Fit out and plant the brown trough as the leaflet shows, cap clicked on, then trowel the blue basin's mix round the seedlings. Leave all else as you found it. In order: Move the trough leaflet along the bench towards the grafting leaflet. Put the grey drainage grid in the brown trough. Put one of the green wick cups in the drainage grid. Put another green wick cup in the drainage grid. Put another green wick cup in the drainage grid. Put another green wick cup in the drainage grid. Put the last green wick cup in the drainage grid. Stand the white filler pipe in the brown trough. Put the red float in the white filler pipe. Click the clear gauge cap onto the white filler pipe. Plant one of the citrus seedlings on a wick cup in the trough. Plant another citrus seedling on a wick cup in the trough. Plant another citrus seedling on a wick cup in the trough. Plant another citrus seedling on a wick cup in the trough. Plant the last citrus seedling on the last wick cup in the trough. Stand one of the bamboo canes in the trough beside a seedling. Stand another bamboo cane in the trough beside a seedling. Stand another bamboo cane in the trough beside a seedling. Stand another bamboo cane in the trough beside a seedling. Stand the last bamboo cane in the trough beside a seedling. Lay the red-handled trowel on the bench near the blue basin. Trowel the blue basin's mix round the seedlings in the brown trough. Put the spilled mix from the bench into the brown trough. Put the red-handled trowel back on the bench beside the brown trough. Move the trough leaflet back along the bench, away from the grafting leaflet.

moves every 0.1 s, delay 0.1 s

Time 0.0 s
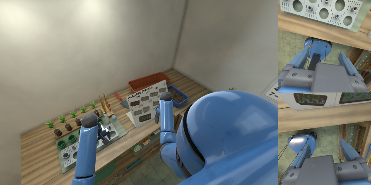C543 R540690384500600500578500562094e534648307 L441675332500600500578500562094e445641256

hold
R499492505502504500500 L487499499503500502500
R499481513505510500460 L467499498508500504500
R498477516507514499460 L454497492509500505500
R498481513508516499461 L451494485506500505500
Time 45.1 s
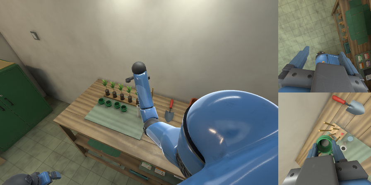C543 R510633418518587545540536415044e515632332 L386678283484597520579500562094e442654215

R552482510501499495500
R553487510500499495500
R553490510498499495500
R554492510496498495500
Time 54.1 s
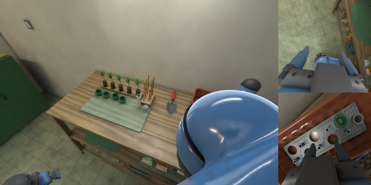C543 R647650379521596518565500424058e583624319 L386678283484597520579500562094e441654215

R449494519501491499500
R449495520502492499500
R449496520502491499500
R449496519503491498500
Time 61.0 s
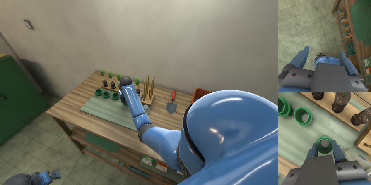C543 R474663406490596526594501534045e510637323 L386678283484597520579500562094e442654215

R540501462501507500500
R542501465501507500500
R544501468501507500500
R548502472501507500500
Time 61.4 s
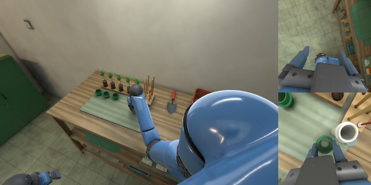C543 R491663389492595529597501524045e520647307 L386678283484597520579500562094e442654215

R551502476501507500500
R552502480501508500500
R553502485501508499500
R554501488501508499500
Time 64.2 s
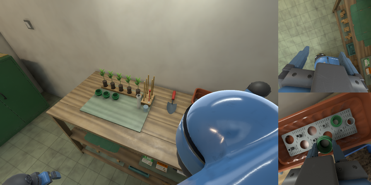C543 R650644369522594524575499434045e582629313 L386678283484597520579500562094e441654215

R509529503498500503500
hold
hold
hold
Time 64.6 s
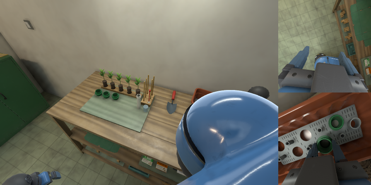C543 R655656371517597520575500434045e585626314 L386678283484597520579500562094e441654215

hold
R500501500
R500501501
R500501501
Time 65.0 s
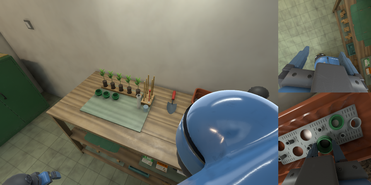C543 R655656371517597520575500434045e585626314 L386678283484597520579500562094e441654215

hold
hold
R500505499499501500500
R500511498
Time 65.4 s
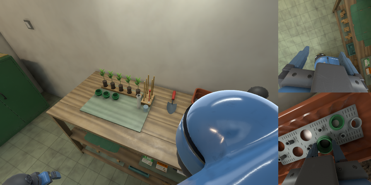C543 R655657371517597519575500433045e585626314 L386678283484597520579500562094e442654215

R499513498
R499513498
R500514499
R500515499
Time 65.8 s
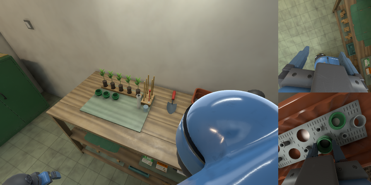C543 R655663371517597519574500433045e583627313 L386678283484597520579500562094e441654215

R500516500
R500515500
R500508500
hold
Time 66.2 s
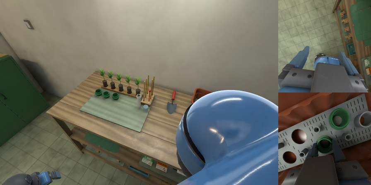C543 R655670370517597518574500433045e582629313 L386678283484597520579500562094e441654215

hold
hold
R500500500
hold
R499499500
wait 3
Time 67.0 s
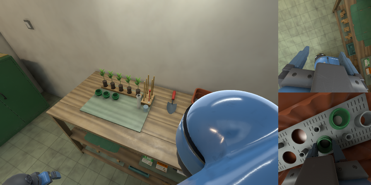C543 R655670370517597519574500433045e582629312 L386678283484597520579500562094e441654215

R500500499500500500513
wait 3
R500499500
hold
R499491499
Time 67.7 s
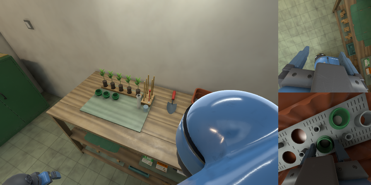C543 R655670370517597519574500433058e582629312 L386678283484597520579500562094e441654215

R496477496
R490468495501500499500
R482466498501499499500
R471470505501498499500
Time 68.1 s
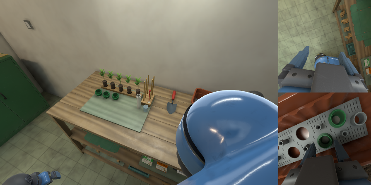C543 R652661369518596519574500433058e581630312 L386678283484597520579500562094e441654215

R461477513502496498500
R454485518503495497500
R452489520503495497500
R451491519504495497500
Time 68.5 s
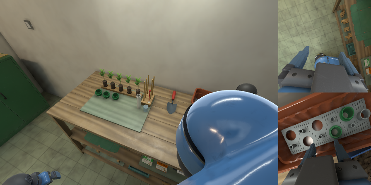C543 R637650374520595524578499437058e574634313 L386678283484597520579500562094e441654215

R451492518504495497500
R451493517504495498506
R451494517505495498500
R450497516504495498500
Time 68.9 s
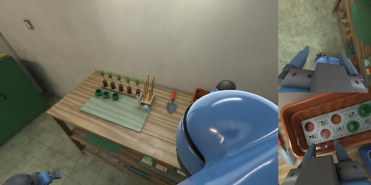C543 R615646382523592531582499443058e562640313 L386678283484597520579500562094e442654215

R449499514503495499500
R449501513503494500500
R449503512502493501500
R448504511501493501500
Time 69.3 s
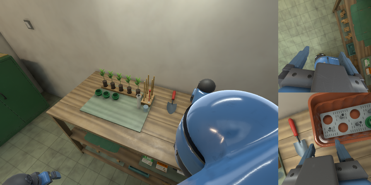C543 R592646389523590538586499450064e551644312 L386678283484597520579500562094e442654215

R448505511501493502500
R449506511500492502500
R449507510499492502500
R449508510498491501500
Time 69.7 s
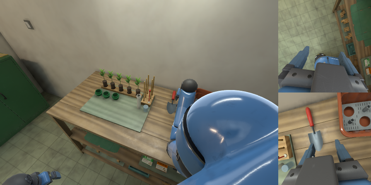C543 R569648394517590541591501460064e542646311 L386678283484597520579500562094e442654215

R449507509498490501500
R448502508499490501500
R447497505501489501500
R448491503503487501500
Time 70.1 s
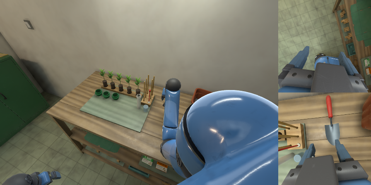C543 R546651398510591540596502473064e535646311 L386678283484597520579500562094e441654215

R450484500505487500500
R451480500506487500500
R451480503506486500500
R450484508503485500500
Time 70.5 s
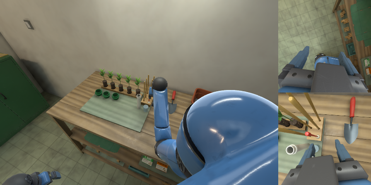C543 R523645399502588547600502492064e528646312 L386678283484597520579500562094e442654215

R450490512500486500500
R451497517497487499500
R452502521495487498500
R454506522494487498500
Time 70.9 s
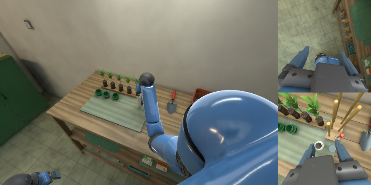C543 R501640404492588547599501514064e520642319 L386678283484597520579500562094e441654215

R455508522493488498500
R456510522492489497500
R456512521493490497500
R455515519494491497500
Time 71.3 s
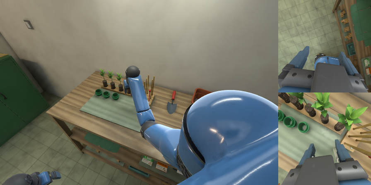C543 R480644414488593535595500532064e511632330 L386678283484597520579500562094e441654215

R455516518495492498500
R458520516496493498500
R462527514497494499500
R473524510498496500500
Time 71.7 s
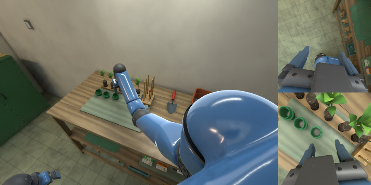C543 R460651422489596525590499544064e500620339 L386678283484597520579500562094e442654215

R489511504499499500500
hold
hold
hold
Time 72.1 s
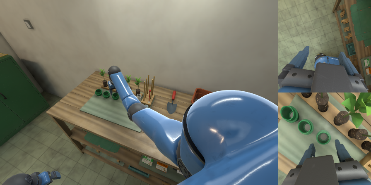C543 R453658425488597523588500547064e497614341 L386678283484597520579500562094e442654215

hold
R496507504
R492515506
R493517505
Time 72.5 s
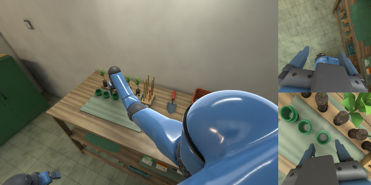C543 R452659425488597523588500547064e496613342 L386678283484597520579500562094e441654215

R497516505
R498516504
R498515504
R499509502
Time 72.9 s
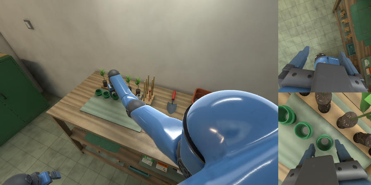C543 R450667428488597523588500547064e495610344 L386678283484597520579500562094e442654215

hold
hold
R500500500500499500460
R500500500500499500460
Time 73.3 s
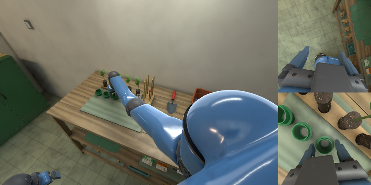C543 R450669428488597523588500547064e494609344 L386678283484597520579500562094e442654215

R500499500500500500460
hold
R500500499500500500460
R500500499500500500490
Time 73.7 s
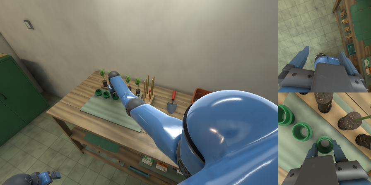C543 R450669428488597523588500547047e494608344 L386678283484597520579500562094e442654215

R500500500500500500490
R500500500500500500490
R501500500500500500490
hold
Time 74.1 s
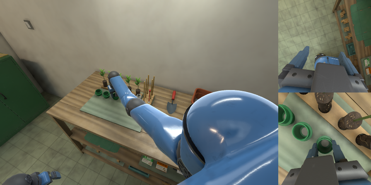C543 R450669428488597523588500547045e494608344 L386678283484597520579500562094e441654215

hold
hold
hold
R502483499
R506465498500501500500
